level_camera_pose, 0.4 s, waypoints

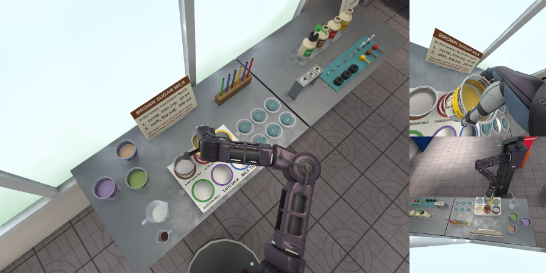R 4 837 321, 0 100 -1, -16 1 99, 81, tips 10 -7 104, 18 97 99, 3 90 104, -13 85 101, -24 95 81. Base. Camera 1186, 2 93 38, 100 -2 0
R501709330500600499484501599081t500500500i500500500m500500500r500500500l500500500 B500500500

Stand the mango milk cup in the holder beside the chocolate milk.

R517712350501600500506500600074t499513503m501491501r501491501l501501499
